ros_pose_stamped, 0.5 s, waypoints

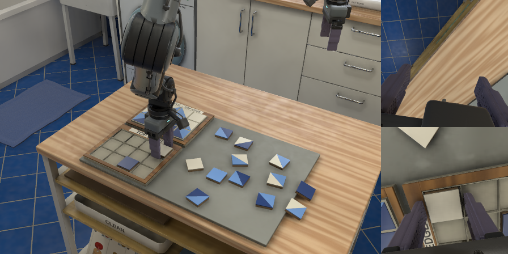R -63 -201 39, 0 0 -100, -50 -87 0, 54. L 451 106 253, 0 0 -100, 0 -100 0, 94. Base. Camera 58 -1202 849, -3 81 -59, 100 4 0
right_pose: {position: {x: -0.0634, y: -0.2009, z: 0.0386}, orientation: {x: -0.967, y: 0.256, z: 0.001, w: 0.002}}
right_gripper: {position: 0.0541}
left_pose: {position: {x: 0.4511, y: 0.1056, z: 0.2526}, orientation: {x: 1.000, y: 0.000, z: 0.000, w: 0.000}}
left_gripper: {position: 0.0940}
base: {forward: 0.0000, left: 0.0000, turn_left: 0.000}

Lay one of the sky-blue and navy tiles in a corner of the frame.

right_pose: {position: {x: -0.0434, y: -0.2105, z: 0.0563}, orientation: {x: -0.967, y: 0.256, z: 0.001, w: 0.002}}
right_gripper: {position: 0.0601}
base: {forward: -0.0001, left: 0.0000, turn_left: 0.000}
